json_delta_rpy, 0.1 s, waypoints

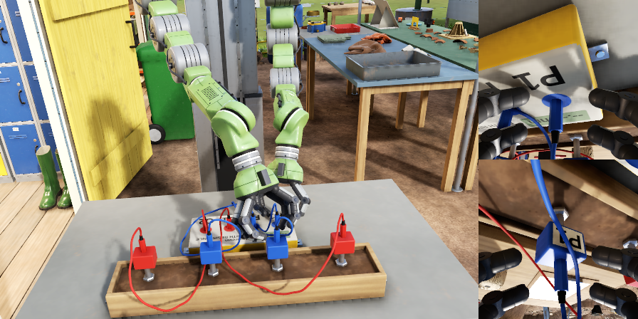R 759 84 138, 47 27 -84, -50 86 0, 57, tips 18 -37 134, 18 36 134, -18 36 134, -18 -35 134. L 605 114 75, 51 -21 -84, 37 93 0, 48, tips 18 33 134, 18 -32 134, -18 -35 134, -18 35 134. Base. Camera 1466 13 651, -90 1 -43, 4 100 -6

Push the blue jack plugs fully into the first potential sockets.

{"right": {"position": {"x": -11.8, "y": -6.3, "z": 9.8}, "rotation": {"roll": 0.0, "pitch": 0.3, "yaw": 0.0}, "thumb": {"thumb_x": 0.0, "thumb_y": -0.6, "thumb_z": 0.3}, "index": {"index_x": 0.0, "index_y": 2.0, "index_z": -0.1}, "middle": {"middle_x": 0.0, "middle_y": -1.0, "middle_z": -0.1}, "ring": {"ring_x": 0.0, "ring_y": -0.3, "ring_z": 0.2}}, "left": {"position": {"x": -10.5, "y": 2.9, "z": 12.5}, "rotation": {"roll": 0.2, "pitch": 0.5, "yaw": 0.0}, "grip": 0.42, "thumb": {"thumb_x": 0.0, "thumb_y": 1.4, "thumb_z": 0.1}, "index": {"index_x": 0.0, "index_y": -2.9, "index_z": 0.0}, "middle": {"middle_x": 0.0, "middle_y": 0.2, "middle_z": -0.3}, "ring": {"ring_x": 0.0, "ring_y": 0.6, "ring_z": -0.1}}, "base": {"forward": -0.8, "left": 0.2, "turn_left": 0.0}}
